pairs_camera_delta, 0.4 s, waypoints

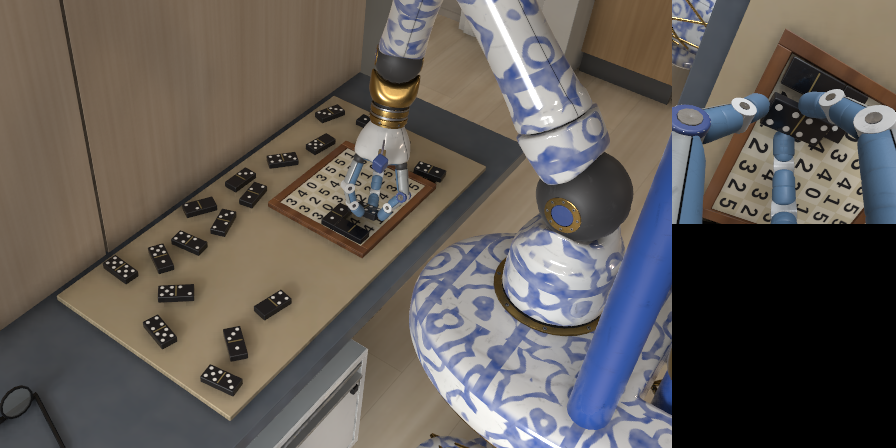R 59 -28 1413, -14 88 45, -80 -37 48, 27, tips 0 -21 146, 19 10 146, -19 11 147. Base. Camera 995, 5 -73 -68

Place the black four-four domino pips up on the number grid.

position x=-4 y=+12 z=+11 rotation rx=+2.3 ry=-0.2 rz=-0.3 grip=-14 thumb thumb_x=+0 thumb_y=+3 thumb_z=-1 index index_x=-6 index_y=-2 index_z=-2 middle middle_x=+7 middle_y=-2 middle_z=-2 | base forward=+0 left=+0 turn_left=+0.0
